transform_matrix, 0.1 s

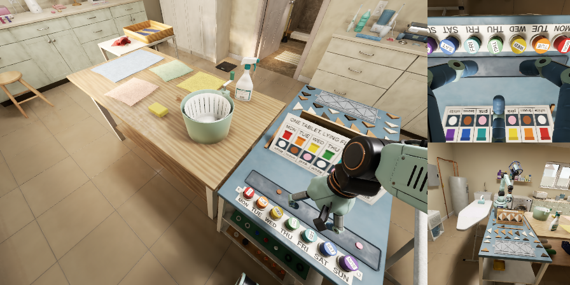R 324 127 183, 0 0 -100, 54 84 0, 59, tips 0 -38 139, 33 19 139, -33 19 140. Base. Camera 37 255 665, 51 38 -77, 60 -80 0
matrix: -0.841 0.541 -0.002 0.324 0.541 0.841 0.004 0.127 0.004 0.002 -1.000 0.183; gripper: 0.059; thumb: 0.000 -0.038 0.139; index: 0.033 0.019 0.139; middle: -0.033 0.019 0.140
base: 0.000 0.000 0.000

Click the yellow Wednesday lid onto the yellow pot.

matrix: -0.841 0.541 -0.007 0.322 0.541 0.841 -0.001 0.119 0.005 -0.005 -1.000 0.190; gripper: 0.060; thumb: 0.000 -0.038 0.140; index: 0.032 0.019 0.139
